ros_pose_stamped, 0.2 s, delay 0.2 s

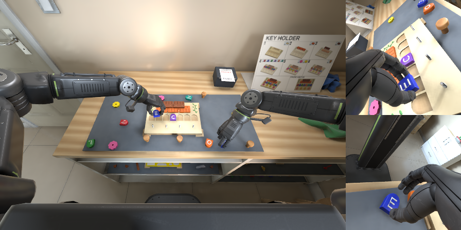R 365 -226 47, 0 0 -100, -70 71 0, 36, tips 12 15 105, 20 64 106, 6 63 105, -8 34 56, -18 32 50. L 497 78 68, 0 1 -100, -18 98 1, 25, tips 13 -20 104, 20 -57 105, 5 -57 105, -8 -35 48, -18 -34 44. Base. Head 0 54. Camera 127 0 565, 59 0 -81, 0 -100 0
right_pose: {position: {x: 0.3645, y: -0.2262, z: 0.0473}, orientation: {x: 0.381, y: -0.925, z: 0.000, w: 0.002}}
right_gripper: {position: 0.0364}
right_thumb: {thumb_x: 0.0125, thumb_y: 0.0147, thumb_z: 0.1046}
right_index: {index_x: 0.0200, index_y: 0.0640, index_z: 0.1055}
right_middle: {middle_x: 0.0057, middle_y: 0.0633, middle_z: 0.1052}
right_ring: {ring_x: -0.0082, ring_y: 0.0341, ring_z: 0.0555}
right_little: {little_x: -0.0179, little_y: 0.0325, little_z: 0.0499}
left_pose: {position: {x: 0.4968, y: 0.0781, z: 0.0678}, orientation: {x: 0.091, y: -0.996, z: -0.007, w: 0.001}}
left_gripper: {position: 0.0246}
left_thumb: {thumb_x: 0.0127, thumb_y: -0.0197, thumb_z: 0.1045}
left_index: {index_x: 0.0200, index_y: -0.0570, index_z: 0.1053}
left_middle: {middle_x: 0.0049, middle_y: -0.0568, middle_z: 0.1055}
left_ring: {ring_x: -0.0081, ring_y: -0.0348, ring_z: 0.0476}
left_little: {little_x: -0.0181, little_y: -0.0343, little_z: 0.0435}
base: {forward: 0.0000, left: 0.0000, turn_left: 0.000}
head: {pan: 0.001, tilt: 0.941}

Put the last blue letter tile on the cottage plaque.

right_pose: {position: {x: 0.3645, y: -0.2263, z: 0.0472}, orientation: {x: 0.380, y: -0.925, z: 0.000, w: 0.003}}
right_gripper: {position: 0.0369}
right_thumb: {thumb_x: 0.0126, thumb_y: 0.0151, thumb_z: 0.1046}
right_index: {index_x: 0.0200, index_y: 0.0632, index_z: 0.1055}
right_middle: {middle_x: 0.0056, middle_y: 0.0634, middle_z: 0.1052}
right_little: {little_x: -0.0177, little_y: 0.0324, little_z: 0.0498}
left_pose: {position: {x: 0.4961, y: 0.0707, z: 0.0504}, orientation: {x: -0.004, y: -1.000, z: -0.003, w: 0.001}}
left_gripper: {position: 0.0101}
left_thumb: {thumb_x: 0.0147, thumb_y: -0.0422, thumb_z: 0.0977}
left_index: {index_x: 0.0184, index_y: -0.0465, index_z: 0.1026}
left_middle: {middle_x: 0.0049, middle_y: -0.0458, middle_z: 0.1014}
left_ring: {ring_x: -0.0082, ring_y: -0.0345, ring_z: 0.0481}
left_little: {little_x: -0.0176, little_y: -0.0339, little_z: 0.0439}
base: {forward: 0.0000, left: 0.0001, turn_left: 0.000}
